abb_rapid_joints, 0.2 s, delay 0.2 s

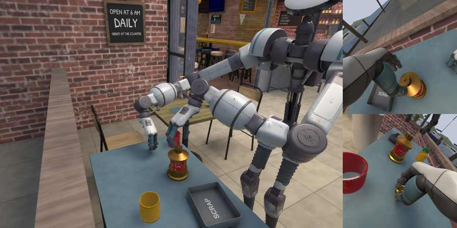R joints 52 47 -49 70 97 -68 -74, 701 -352 44, 1 1 -100, 21 98 2, 18, tips 22 38 153, 34 75 154, 9 76 154. L joints 64 13 -66 99 19 -103 78, 673 -113 206, 0 0 -100, -97 -24 0, 70, tips 21 -13 153, 34 -103 154, 9 -103 154. Torso joints 560. Camera 1137 555 694, -49 -77 -41, -85 53 2
T_ROB_R: MoveAbsJ [52.1,47.1,-49.1,69.9,97.4,-68.5,-73.9], vmax, fine, tool0;
T_ROB_R: g_MoveTo 17.7;
T_ROB_R: Set_thumb [21.7,37.6,153.3];
T_ROB_R: Set_index [34.0,75.2,154.5];
T_ROB_R: Set_middle [8.6,76.3,154.3];
T_ROB_L: MoveAbsJ [64.1,12.5,-66.5,98.9,19.4,-102.5,78.1], vmax, fine, tool0;
T_ROB_L: g_MoveTo 69.6;
T_ROB_L: Set_thumb [21.3,-12.8,153.3];
T_ROB_L: Set_index [33.8,-102.7,154.4];
T_ROB_L: Set_middle [8.8,-103.0,154.2];
Set_torso [560.1];

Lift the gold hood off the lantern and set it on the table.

T_ROB_R: g_MoveTo 2.9;
T_ROB_R: Set_thumb [22.7,51.2,149.6];
T_ROB_R: Set_index [32.9,69.2,152.7];
T_ROB_R: Set_middle [8.3,69.6,151.6];
T_ROB_L: MoveAbsJ [63.4,12.6,-67.3,98.2,18.6,-101.2,78.5], vmax, fine, tool0;
T_ROB_L: g_MoveTo 60.1;
T_ROB_L: Set_thumb [21.3,-17.8,153.3];
T_ROB_L: Set_index [33.8,-97.6,154.4];
T_ROB_L: Set_middle [8.8,-98.0,154.2];
